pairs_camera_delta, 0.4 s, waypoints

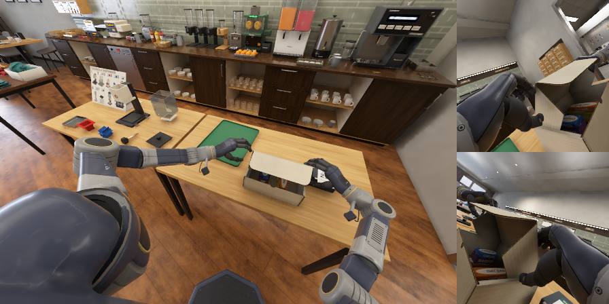R 350 92 657, -53 -4 85, -25 -95 -20, 70, tips 15 5 124, 21 92 125, 4 89 125, -12 90 122, -28 91 108. L 74 12 689, 79 32 52, -56 72 40, 46, tips 15 -19 124, 21 -80 125, 4 -81 125, -12 -80 122, -28 -82 109. Base. Camera 680, 0 -70 -71

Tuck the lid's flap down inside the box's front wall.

R: position x=+2 y=+5 z=-1 rotation rx=-0.6 ry=+2.1 rz=-4.5 grip=-1 thumb thumb_x=+0 thumb_y=+0 thumb_z=+0 index index_x=+0 index_y=-2 index_z=+0 middle middle_x=+0 middle_y=+0 middle_z=+0 ring ring_x=+0 ring_y=+0 ring_z=+0 little little_x=+0 little_y=+0 little_z=+0 | L: position x=-22 y=+32 z=-68 rotation rx=+2.3 ry=-5.8 rz=+0.1 grip=+10 thumb thumb_x=+0 thumb_y=+9 thumb_z=+0 index index_x=+0 index_y=-3 index_z=+0 middle middle_x=+0 middle_y=-1 middle_z=+1 ring ring_x=+0 ring_y=-3 ring_z=+0 little little_x=+0 little_y=-4 little_z=+0 | base forward=+0 left=+0 turn_left=+0.0
